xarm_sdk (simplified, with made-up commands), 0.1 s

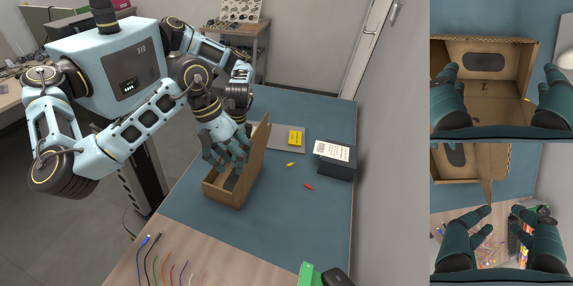R 542 -116 1071, 38 4 -93, 92 10 38, 30, tips 19 -23 131, 19 23 131, -19 24 131, -19 -23 131. L 446 75 907, 1 0 -100, -12 99 0, 112, tips 19 73 127, 19 -73 127, -19 -73 127, -19 73 127. Base. Camera 727 -430 1467, -44 60 -67, 83 55 -6
right.set_servo_cartesian([542.1, -115.7, 1070.7, 157.8, 0.0, 96.1])
right.set_gripper_position(228)
right.move_thumb(18.6, -22.9, 131.3)
right.move_index(18.6, 23.3, 131.5)
right.move_middle(-18.6, 23.6, 131.4)
right.move_ring(-18.6, -23.2, 130.9)
left.set_servo_cartesian([446.4, 75.3, 906.8, -179.7, 0.6, -172.9])
left.set_gripper_position(850)
left.move_thumb(18.7, 73.2, 126.9)
left.move_index(18.6, -73.3, 127.0)
left.move_middle(-18.6, -73.4, 127.0)
left.move_ring(-18.6, 73.3, 126.8)
base.move(0.0, 0.0, 0.0)

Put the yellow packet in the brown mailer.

right.set_servo_cartesian([542.0, -115.2, 1070.8, 157.8, 0.0, 96.0])
right.set_gripper_position(231)
right.move_thumb(18.6, -22.9, 131.6)
right.move_index(18.6, 23.0, 131.4)
right.move_middle(-18.6, 23.2, 131.3)
right.move_ring(-18.6, -23.5, 131.0)
left.set_servo_cartesian([426.8, 142.7, 907.7, -180.1, -0.1, -170.9])
left.move_thumb(18.8, 73.8, 126.1)
left.move_index(18.6, -73.2, 127.0)
left.move_middle(-18.6, -73.5, 126.9)
left.move_ring(-18.6, 73.3, 126.7)
base.move(-0.2, -0.2, 0.0)
